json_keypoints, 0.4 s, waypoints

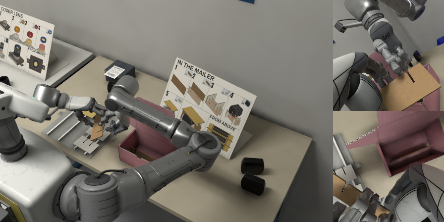R 468 87 214, -40 70 -59, 32 -50 -81, 10, tips 15 32 134, 16 69 135, 7 47 80, -11 43 71. L 484 136 198, 25 -44 -86, -43 75 -50, 57, tips 13 -14 134, 26 -86 135, 7 -87 135, -11 -45 63. Base. Camera -267 -675 1257, 61 40 -68, 53 -85 -1
{"right": {"points": [516.0, 2.3, 284.6, 463.4, 94.1, 225.9, 473.1, 79.0, 201.5], "thumb": [15.4, 31.6, 134.4], "index": [16.3, 69.2, 135.3], "middle": [7.1, 47.1, 80.2], "ring": [-10.6, 43.3, 71.0]}, "left": {"points": [453.7, 188.3, 302.0, 467.3, 164.5, 179.1, 500.5, 107.3, 217.7], "thumb": [12.5, -13.8, 134.1], "index": [25.7, -86.4, 135.4], "middle": [6.7, -86.6, 135.1], "ring": [-10.8, -45.0, 63.0]}, "base": [0.0, 0.0, 0.000]}

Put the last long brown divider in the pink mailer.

{"right": {"points": [512.4, 7.9, 280.1, 460.4, 99.2, 220.5, 469.3, 85.2, 198.0], "thumb": [15.4, 34.7, 134.4], "index": [16.2, 68.8, 136.0], "middle": [7.1, 47.0, 80.2], "ring": [-10.6, 43.5, 71.0]}, "left": {"points": [453.4, 187.6, 302.7, 470.1, 159.0, 183.2, 497.2, 112.8, 214.1], "thumb": [12.6, -20.1, 134.0], "index": [25.4, -83.3, 135.3], "middle": [6.6, -83.3, 134.5], "ring": [-10.7, -44.2, 63.7]}, "base": [0.0, 0.1, -0.001]}
